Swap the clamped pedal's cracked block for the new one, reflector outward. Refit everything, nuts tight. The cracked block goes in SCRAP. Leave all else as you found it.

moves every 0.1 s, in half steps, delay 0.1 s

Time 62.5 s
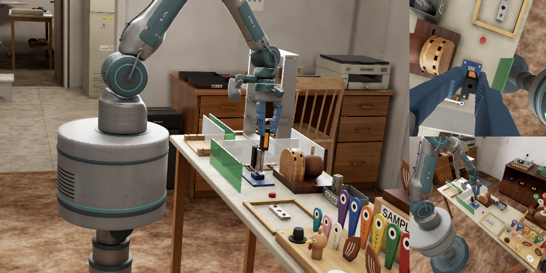C515 R555615704505598481405498468022e492481694

R501498504
hold
R502496502
R500496498
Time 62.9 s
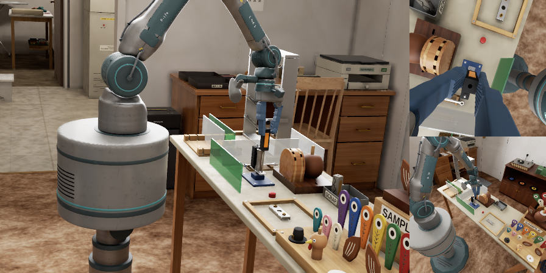C515 R555615705504598481405498468022e493481694

hold
R499496496
R497498496
R496500499
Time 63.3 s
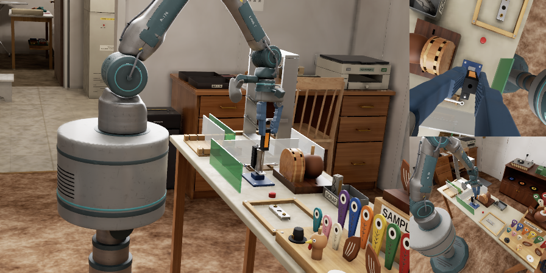C515 R555615704504598482405498468022e493481694

R496502501
R496500503
hold
hold
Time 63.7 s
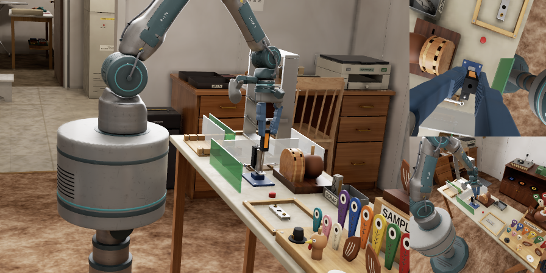C515 R555616704504598481405498467022e493481694

hold
R498508500
R498520500
R498536500
R496546499
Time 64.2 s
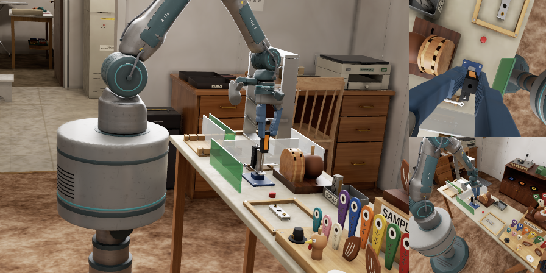C515 R555618704504598481405498468022e494483695

R496554501
R496552501
R496544501
R496536501
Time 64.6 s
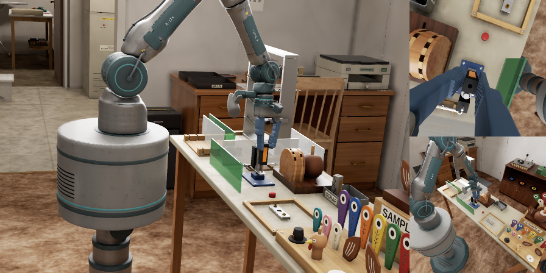C515 R555628704504598481405498468022e501488698

R496524501
R496514503
hold
hold
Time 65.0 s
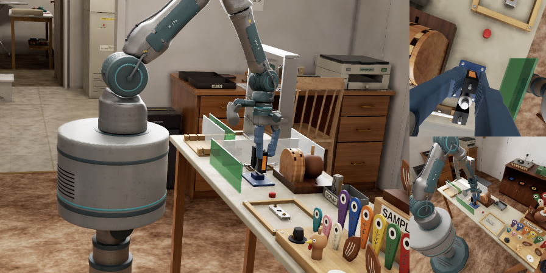C515 R555635704504598481405498468022e505491699

R496500501500500500514
hold
hold
R498496500
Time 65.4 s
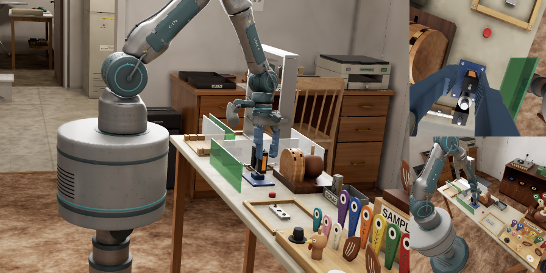C515 R555636704504598482405498468036e505492699

R498494500
R496486499
R493472497
R495448497
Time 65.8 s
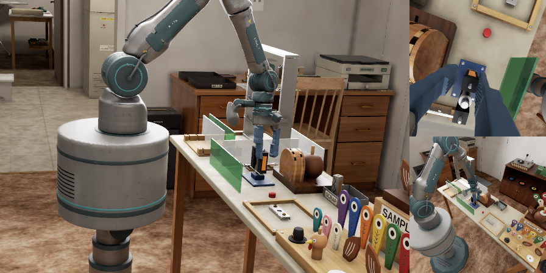C515 R555635705504598482405498468036e504491699

R499432496
R501442484500500502500
R501466465501500504500
R504500440503500505500
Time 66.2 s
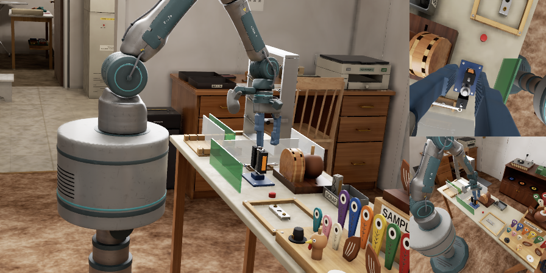C515 R555623703504598482405498468036e497485695

R506524421505500505500
R506538411507500505500
R506538409507500505500
R506538407505502505500
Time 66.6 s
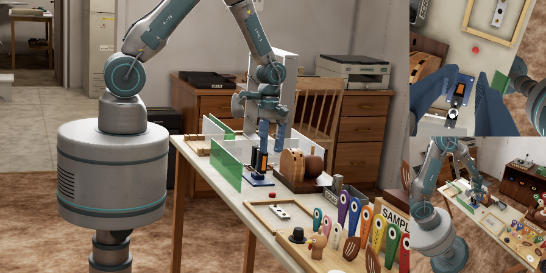C515 R556627687500599486406496467036e502486686

R506538409505502505500
R506540409505500505500
R508540409505500505500
R508538409505502505500
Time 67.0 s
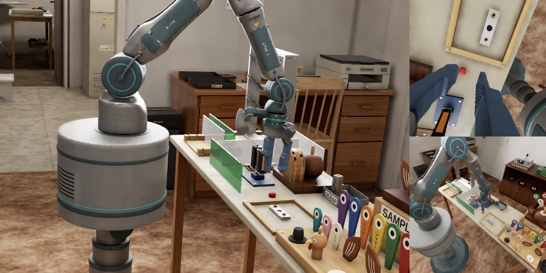C515 R558636667496600491406493467036e510492674

R506538409505502505500
R505540415503500504500
R506540427503500504500
R503534454
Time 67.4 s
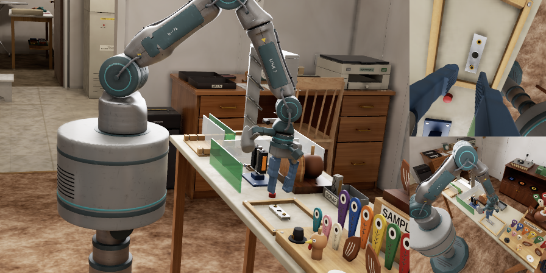C515 R560646647491600496406490468036e516500660

R500526478
R497512495
hold
R498496500500500500500
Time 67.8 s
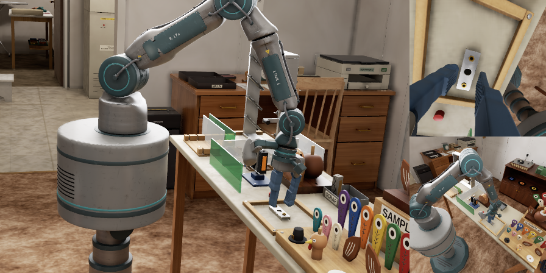C515 R561652641490599497406489468036e520506655

hold
R498498500
R498500500
R498510500
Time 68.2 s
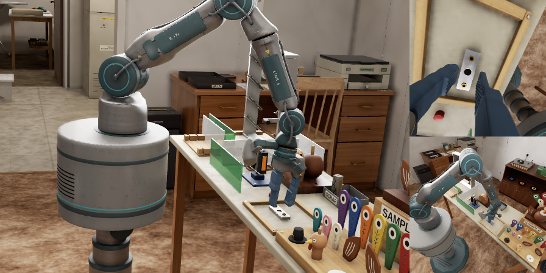C515 R561652641490599497406489468036e520506655

R500522500
R502528500
R502526502
R500516502
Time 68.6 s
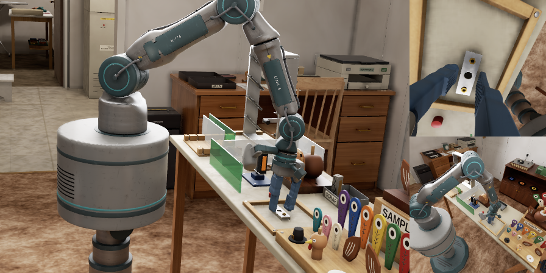C515 R561656640490599497406489468036e522509654

hold
hold
R498496500500500500489
hold
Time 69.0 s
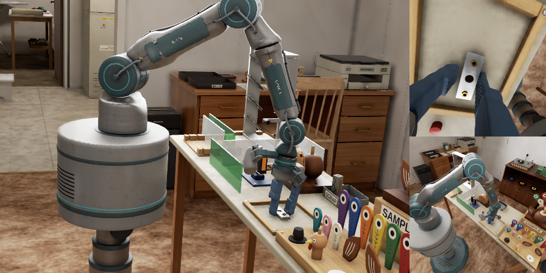C515 R562659641490599497406489468036e523511654

hold
hold
hold
R496488501500500498495
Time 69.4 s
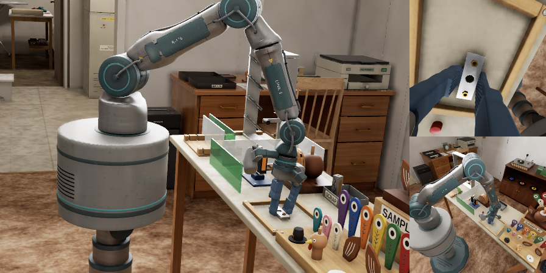C515 R562658641490599497406489468029e523511654

R496476501
R497458507
R497444517
R493442536
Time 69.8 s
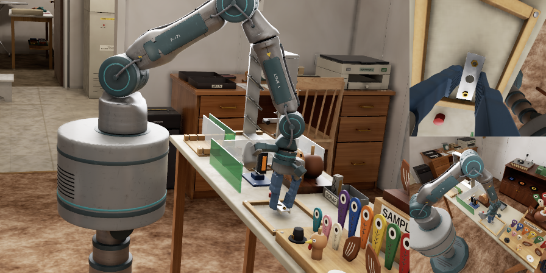C515 R561652642491599496406490468029e521507655

R488448553
R488454562
R489458566
R489460567
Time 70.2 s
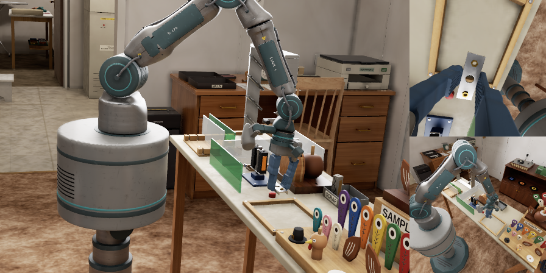C515 R560642653491599496406490468029e515499662

R487460568
R487460566
R487460566
R489460566
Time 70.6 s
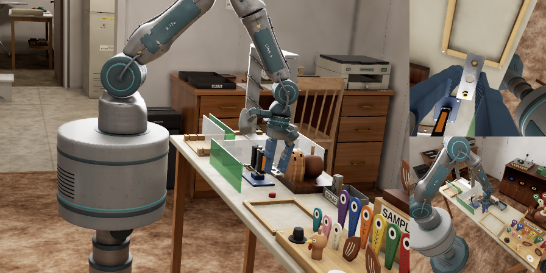C515 R558634668491599496406490468029e510492671

R489460567
R487462568
R485464568
R488466570
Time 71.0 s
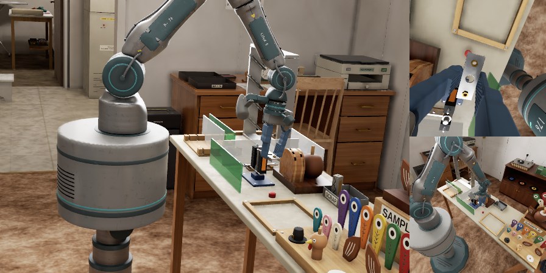C515 R556627681491599496406490468029e504487679

R488470572
R488476572
R487482574
R487486574
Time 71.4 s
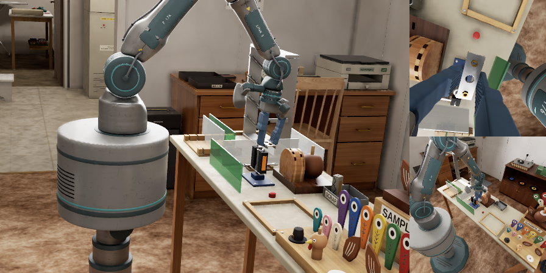C515 R553621698490599496406490468029e499484687

R488492570
R491508555
R493524536
R494528520
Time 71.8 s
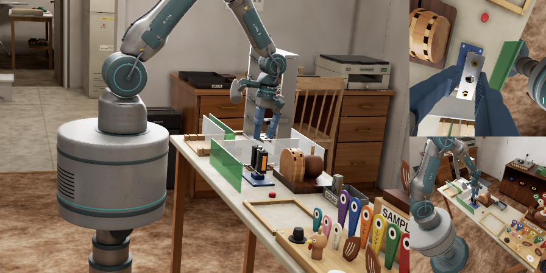C515 R552620711490599496406490468029e498485694

R495522507
R496512501
R498506498
hold
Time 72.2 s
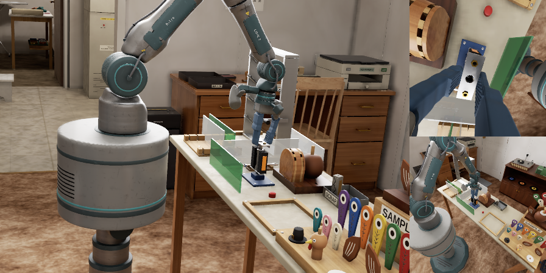C515 R551626714490599497406490468029e501488696

hold
hold
R498502500
R498508500
R496510501
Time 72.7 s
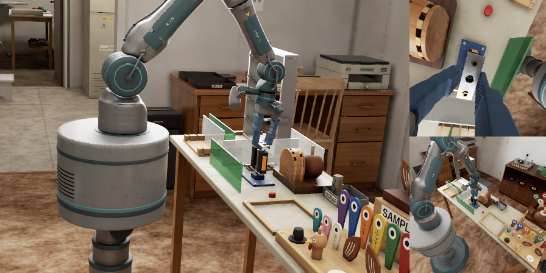C515 R551627714490599497406490468029e502488696

R496506499
R496502499
R498502500
hold
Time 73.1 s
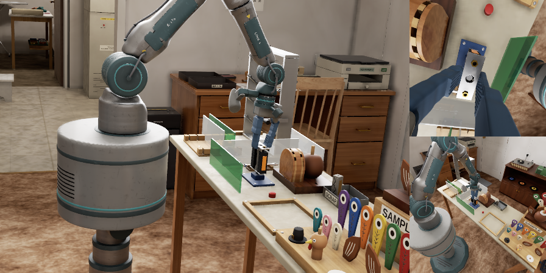C515 R551629713490599497406490468029e503489696

R498500500
R498500498
hold
R498498500
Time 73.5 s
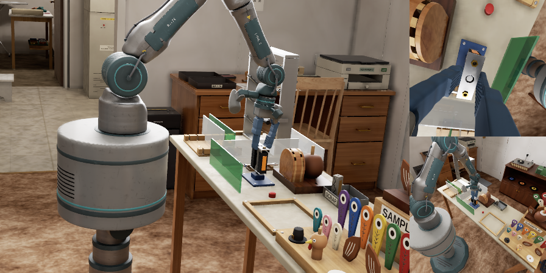C515 R551630713490599497406490468029e503489697

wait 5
R498498500
R498500500
hold
R496500501
hold
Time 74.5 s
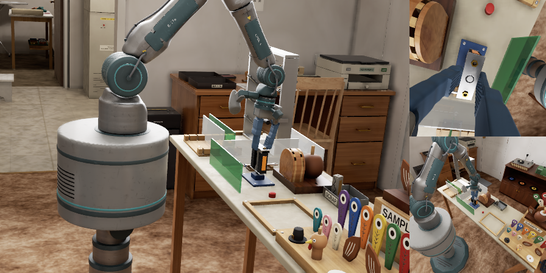C515 R551630713490599497406490468029e504490697

hold
hold
R498502500
R498508500
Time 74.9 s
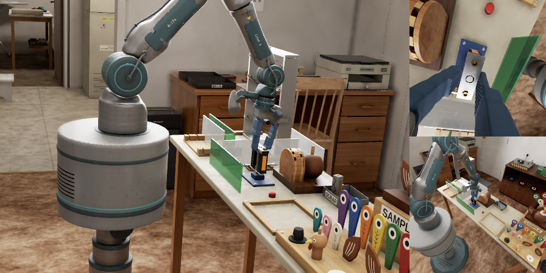C515 R551630714490599497406490468029e504490697

R498508500
hold
hold
hold
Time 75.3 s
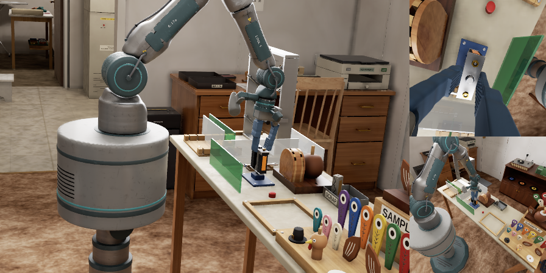C515 R551632714490599497406490468029e504491697

R496500499498500500510
R496500499498500500505
hold
R498498500
hold
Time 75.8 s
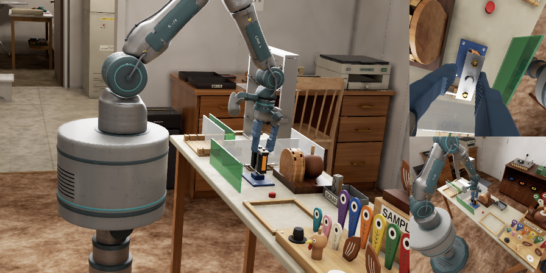C515 R551632714490599497406490468039e505491697

hold
R498492500
R496482499
R496462499500502500500
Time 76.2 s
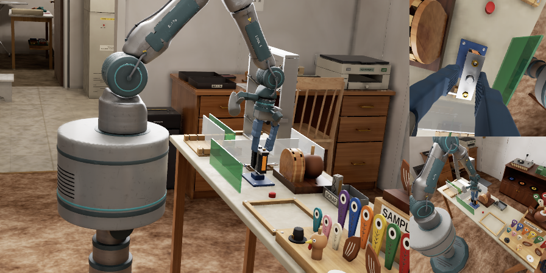C515 R551631714490599496406490468034e504491697

R496440499500506500500
R500440498500520498500
R501456496502540498500
R503476495501560496500
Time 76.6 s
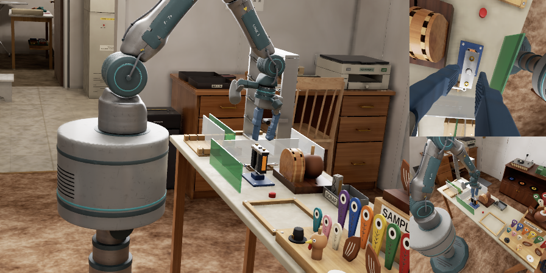C515 R551622713491600497404490474034e498485695

R505490493499574494500
R502498491499580494500
R502500491499580494500
R504498491499580494500
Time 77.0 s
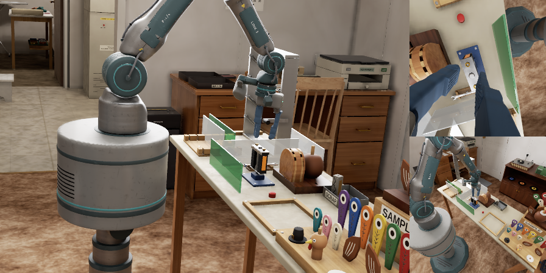C515 R552619711494600502406494533034e496483692

R504496489497582495500
R504498489497580495500
R502500489495578497500
R500514492495566497500
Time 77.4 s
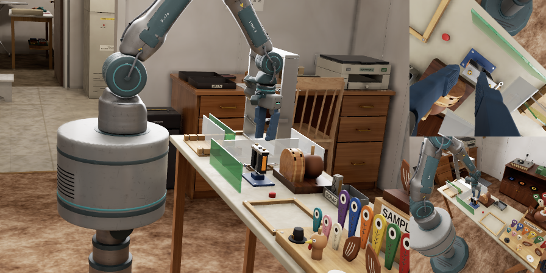C515 R553619709499600502441498581034e495482691

R499534496498546498500
R498542498500524498500
R500536498500510498500
R498520498
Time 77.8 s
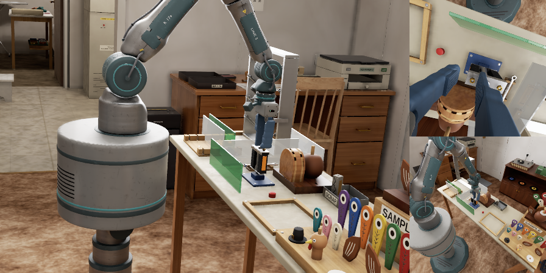C515 R554625708500600500467500594034e499485692

hold
R498498500
hold
hold
R501498496500500500483
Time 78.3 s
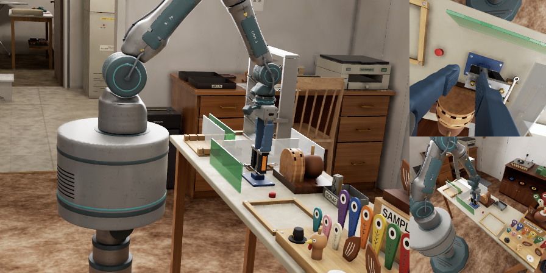C515 R554628708500600500468500595034e501486693

R506500491
R516500497
R527500503
R538500509
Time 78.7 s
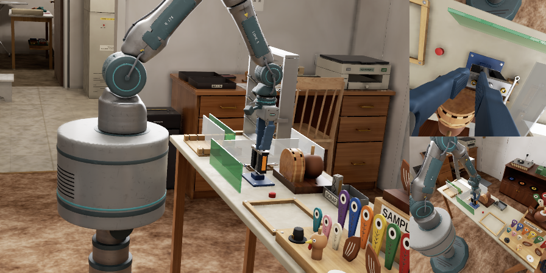C515 R555629708500600500468499595017e502487692

R538498509
R522498508
R503498505
R478498502
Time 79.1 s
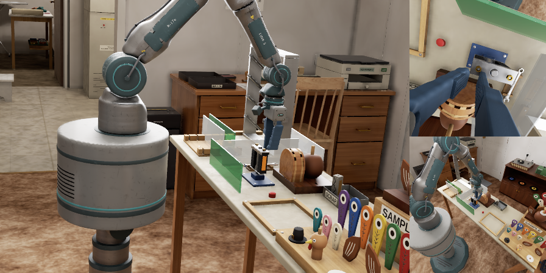C515 R562629710500600500468500595017e505490693

R464496495
R461496488
R469496486
R483498487
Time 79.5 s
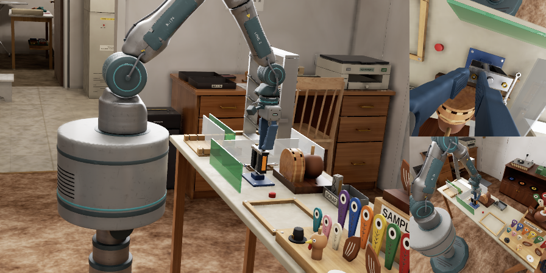C515 R556629709500600500468500595017e502488693

R500498490
R516498497
R529498504
R540498508
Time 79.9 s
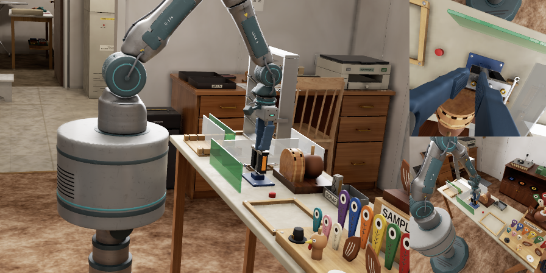C515 R554629708500600500468500595017e502487692

R539498510
R522498510
R501498506
R478496502
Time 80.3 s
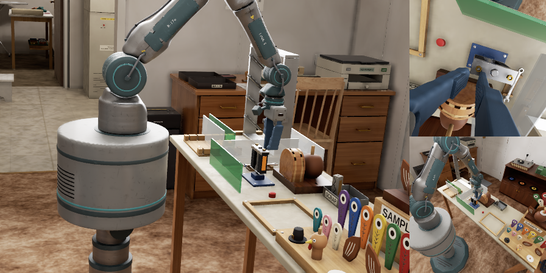C515 R562629710499600500468500595017e505490693

R464496495
R463498487
R469498486
R483498487
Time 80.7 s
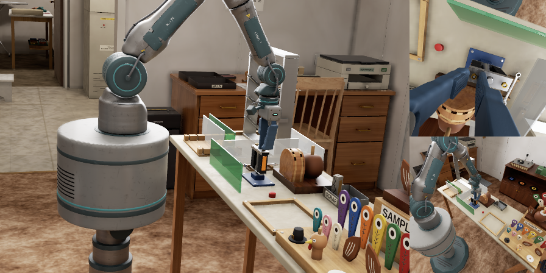C515 R556629709500600500468500595017e502488693

R500498490
R516496497
R529498504
R542498508
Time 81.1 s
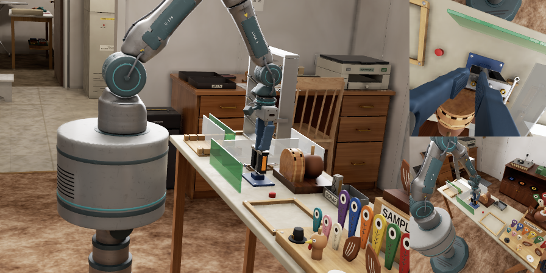C515 R555629708499600500468500595017e502487692

R541498510
R524496509
R499498506
R476496503
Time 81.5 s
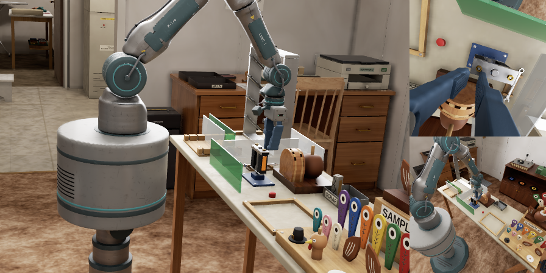C515 R562629710499600500468500595017e505490693

R464496495
R463496489
R469498486
R483498487
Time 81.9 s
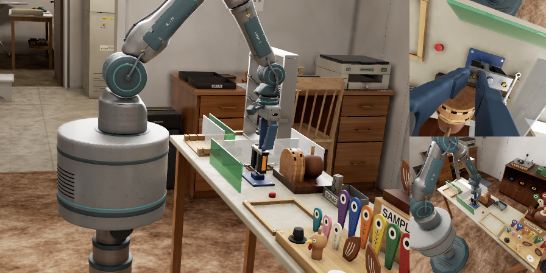C515 R556629709500600500468500595017e502487693

R500498490
R516498497
R529498502
R538498509
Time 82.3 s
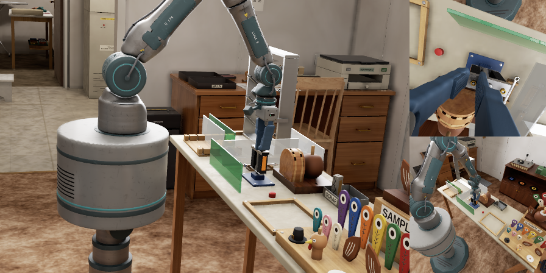C515 R555629708500600500468500595017e502487692

R541498510
R526496509
R502496508
R478498502
